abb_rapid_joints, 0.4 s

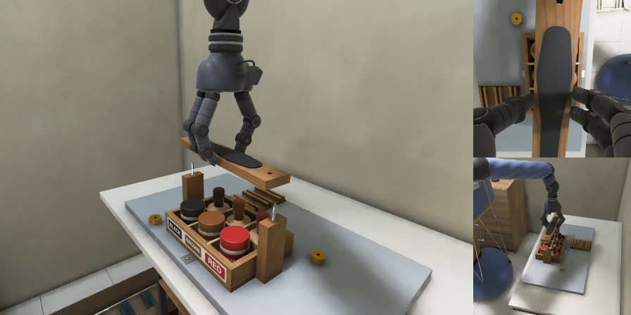R joints 126 30 -124 109 -67 24 -14, 733 -156 227, 1 0 -100, -100 2 -1, 48, tips 0 -35 176, 15 35 178, -15 35 178. Torso joints 535. Base. Camera 445 -565 376, 58 75 -31, 80 -60 3
MoveAbsJ [126.1,30.3,-123.8,109.4,-66.7,23.6,-14.2], vmax, fine, tool0;
g_MoveTo 48.1;
Set_thumb [0.0,-35.4,176.3];
Set_index [15.2,35.2,177.9];
Set_middle [-15.2,35.2,177.7];
Set_torso [534.8];
Set_base [0.0,0.0,0.0];

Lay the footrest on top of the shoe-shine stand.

MoveAbsJ [124.7,30.8,-125.4,109.9,-65.2,22.0,-18.3], vmax, fine, tool0;
g_MoveTo 33.2;
Set_thumb [0.0,-14.8,170.6];
Set_index [15.2,18.5,174.0];
Set_middle [-15.2,18.4,173.7];
